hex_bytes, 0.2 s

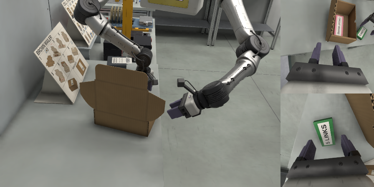R 44 700 1141, 0 100 -1, -75 -1 -66, 75. L 155 599 839, -75 61 24, 30 0 95, 35. Base. Camera 762, 3 53 85, 100 -5 0

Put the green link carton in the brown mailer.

8027E296481A8007E73418008008008008008009FA800800800
